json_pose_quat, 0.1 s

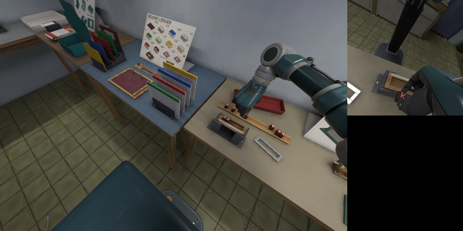R 555 19 140, 18 -14 -97, -95 23 -21, 6, tips 15 32 124, 16 60 125, 6 45 62, -10 42 56, -22 41 51. Base. Camera 112 45 571, 45 38 -81, 63 -77 0
{"arm": {"position": [0.555, 0.019, 0.140], "rotation": [0.027, -0.611, 0.784, -0.110], "gripper": 0.006, "thumb": [0.015, 0.032, 0.124], "index": [0.016, 0.060, 0.125], "middle": [0.006, 0.045, 0.062], "ring": [-0.010, 0.042, 0.056], "little": [-0.022, 0.041, 0.051]}, "base": [0.000, 0.000, 0.000]}

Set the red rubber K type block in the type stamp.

{"arm": {"position": [0.529, 0.038, 0.134], "rotation": [0.029, -0.698, 0.714, -0.041], "gripper": 0.000, "thumb": [0.017, 0.048, 0.119], "index": [0.018, 0.044, 0.119], "ring": [-0.010, 0.041, 0.057], "little": [-0.021, 0.042, 0.051]}}
